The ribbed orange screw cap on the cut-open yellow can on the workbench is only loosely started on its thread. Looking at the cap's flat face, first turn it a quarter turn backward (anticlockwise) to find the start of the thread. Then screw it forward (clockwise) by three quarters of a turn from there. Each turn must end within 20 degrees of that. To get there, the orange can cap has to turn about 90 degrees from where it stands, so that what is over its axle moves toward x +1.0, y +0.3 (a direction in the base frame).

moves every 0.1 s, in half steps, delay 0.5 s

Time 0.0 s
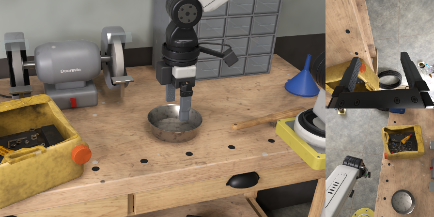C529 R512604433500600500532500405068

hold
R498504499503498499500
R494508499507492495500
R484516496516484490500
R476526494528476485500
R468536493537468481500
R462542492543460477500
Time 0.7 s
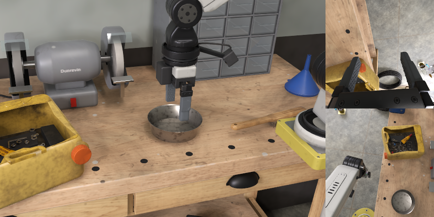C529 R512604433500600500532500405068

R457544492548458477500
R454542492549456478500
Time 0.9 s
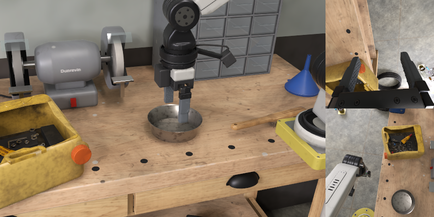C529 R511605433502600503535502406068

R454542492548456480500
R454542494548456480500
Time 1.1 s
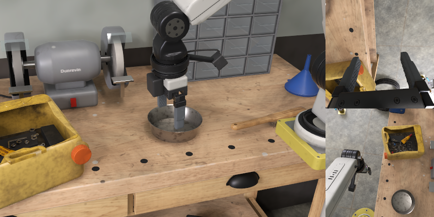C529 R509608432507599515545510411068

R454540494550458481500
R451538495551456483500
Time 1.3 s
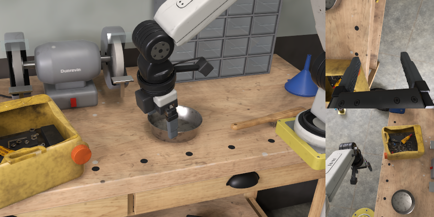C529 R504613431512594532559519421068

R451538495550456485500
R452538498549454487500
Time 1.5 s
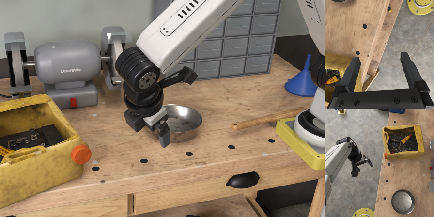C529 R500617430513585550572527436068

R451538500548454489500
R451538500549454491500
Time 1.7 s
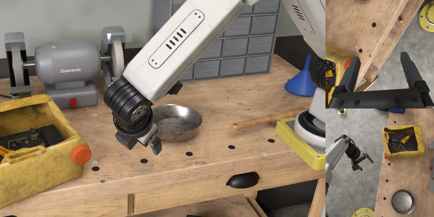C529 R495621430510574566583531453068

R452538502548452493500
R453536505547450495500
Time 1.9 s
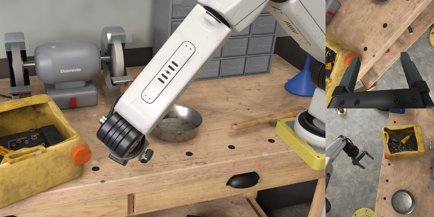C529 R490625429502560580591533473068

R458532508544454498500
R466526510535462498500
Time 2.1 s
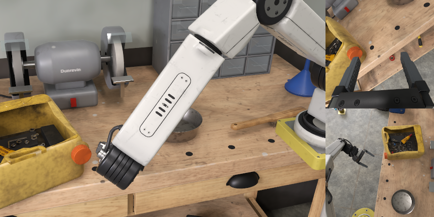C529 R485629429491545589595531494068

R477518511525472499500
R487510509515482501500
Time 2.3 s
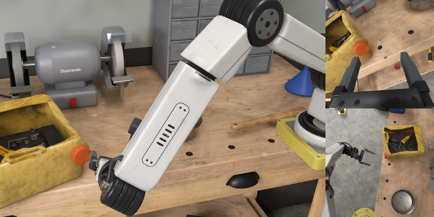C529 R479633429477530593595527515068

R495506506509490500500
R496502503
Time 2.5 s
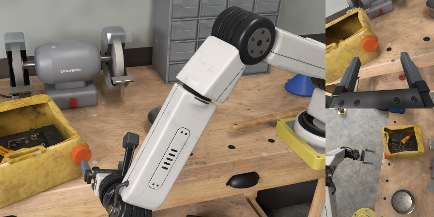C529 R475637430461515591591521536068

R499500502500500500500
hold
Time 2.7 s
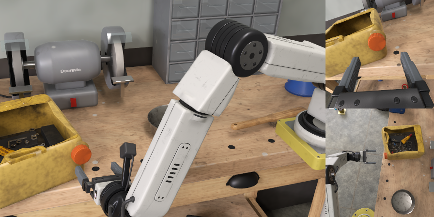C529 R471639431450505586586515549068

R500500500
R498500504
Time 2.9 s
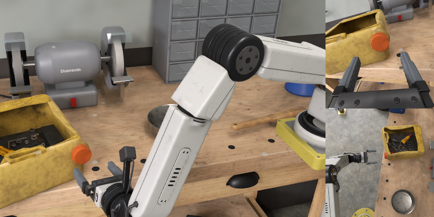C529 R470640432445500584583513554068

R491502513
R482502527500498500497
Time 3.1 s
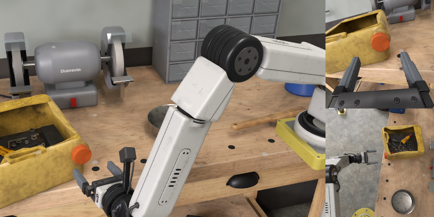C529 R470641432444500583582512555068

R476504539
R473504544500498500493
